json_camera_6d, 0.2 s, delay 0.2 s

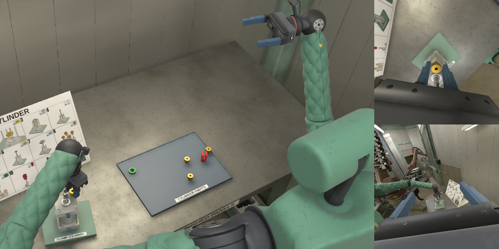R 211 -292 1645, -95 20 -24, -31 -68 66, 110. L -394 230 1784, -11 68 73, 76 53 -37, 29. Base. Camera 1656, 12 -68 -73
{"right": {"position": [0.211, -0.292, 1.645], "rotation": [0.030, -0.703, -0.711, -0.307, -0.683, 0.663], "gripper": 0.110}, "left": {"position": [-0.394, 0.230, 1.784], "rotation": [0.635, -0.512, 0.578, 0.764, 0.525, -0.375], "gripper": 0.029}, "base": [0.000, 0.000, 0.000]}

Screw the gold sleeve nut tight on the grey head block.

{"right": {"position": [0.211, -0.292, 1.645], "rotation": [0.032, -0.703, -0.711, -0.307, -0.684, 0.662], "gripper": 0.110}, "left": {"position": [-0.394, 0.230, 1.785], "rotation": [0.512, -0.587, 0.627, 0.851, 0.445, -0.278], "gripper": 0.000}, "base": [0.000, 0.000, 0.000]}
